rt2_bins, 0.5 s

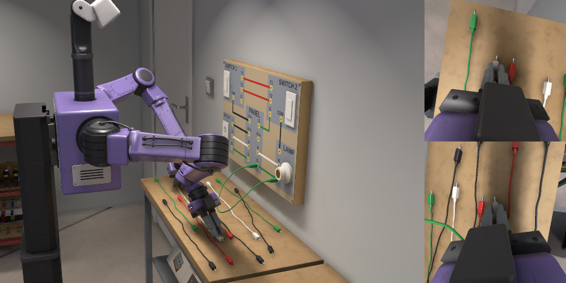R 438 -141 846, 31 -49 -81, -93 -31 -17, 12. L 432 351 841, -1 57 -82, 100 1 0, 12. Camera -63 -1507 1563, 32 91 -27, 94 -33 2

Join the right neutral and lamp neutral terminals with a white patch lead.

0 129 128 174 124 130 151 255 132 106 177 127 128 102 255
